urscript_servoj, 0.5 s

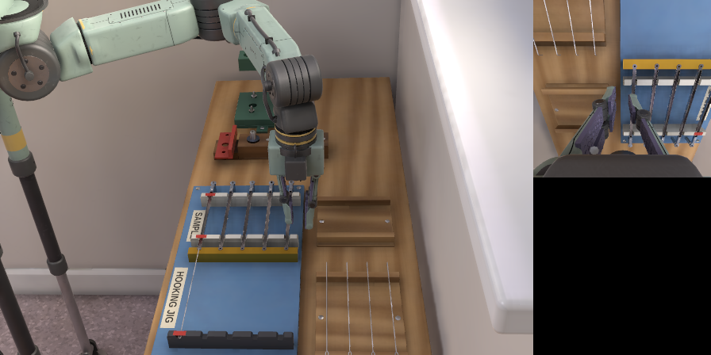R joints -21 95 86 97 -95 -93 20, 690 -248 54, 0 0 -100, -99 11 0, 20. Torso joints 589. Camera 645 -1151 785, 0 81 -59, 100 -4 -6
servoj([-0.3579, 1.6517, 1.5039, 1.6925, -1.6628, -1.6305, 0.3441])
rq_move(212)
set_torso([0.589])

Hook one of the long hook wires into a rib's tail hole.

servoj([-0.0415, 1.6452, 1.5314, 1.3395, -1.6331, -1.6266, 0.3831])
set_torso([0.591])
